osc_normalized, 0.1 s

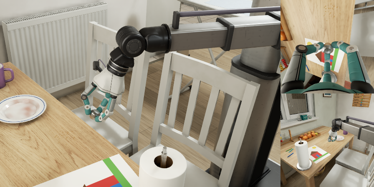R -317 -781 147, -19 -37 -91, 55 73 -41, 26, tips 0 -19 145, 19 11 146, -19 11 146. Camera 361 -1255 718, -61 60 -52, 68 74 4

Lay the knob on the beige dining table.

[0.000, 0.000, -0.056, -0.026, 0.013, 0.000, 0.85, 0.000, 0.000, 0.000, 0.000, 0.000, 0.000, 0.000, 0.000, 0.000]
